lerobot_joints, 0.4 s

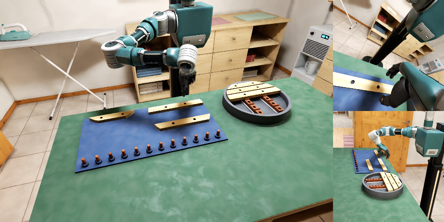R joints 78 49 -79 108 118 -100 -99, 385 -129 111, 4 1 -100, -95 32 -3, 57, tips 15 11 125, 23 83 126, 6 82 125, -10 40 66, -21 39 60. Torso joints 657. Base. Camera 1127 -379 586, -78 17 -61, 24 97 -4
{"j1.pos": 77.6, "j2.pos": 48.9, "j3.pos": -78.9, "j4.pos": 108.1, "j5.pos": 117.7, "j6.pos": -100.0, "j7.pos": -99.0, "grip.pos": 59, "thumb_x.pos": 15.3, "thumb_y.pos": 10.9, "thumb_z.pos": 124.6, "index_x.pos": 23.4, "index_y.pos": 82.6, "index_z.pos": 125.7, "middle_x.pos": 6.4, "middle_y.pos": 82.3, "middle_z.pos": 125.3, "ring_x.pos": -9.8, "ring_y.pos": 40.4, "ring_z.pos": 65.9, "little_x.pos": -21.3, "little_y.pos": 39.2, "little_z.pos": 59.9, "t1.pos": 657.3, "forward.pos": 0.0, "left.pos": 0.0, "turn_left.pos": 0.0}

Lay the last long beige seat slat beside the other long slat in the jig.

{"j1.pos": 78.3, "j2.pos": 49.6, "j3.pos": -87.5, "j4.pos": 106.7, "j5.pos": 112.6, "j6.pos": -105.1, "j7.pos": -119.4, "grip.pos": 58, "thumb_x.pos": 15.4, "thumb_y.pos": 11.0, "thumb_z.pos": 124.6, "index_x.pos": 23.4, "index_y.pos": 82.8, "index_z.pos": 125.7, "middle_x.pos": 6.4, "middle_y.pos": 81.6, "middle_z.pos": 125.3, "ring_x.pos": -9.8, "ring_y.pos": 40.4, "ring_z.pos": 65.9, "little_x.pos": -21.1, "little_y.pos": 39.3, "little_z.pos": 60.0, "t1.pos": 655.9, "forward.pos": 0.0, "left.pos": 0.0, "turn_left.pos": 0.0}
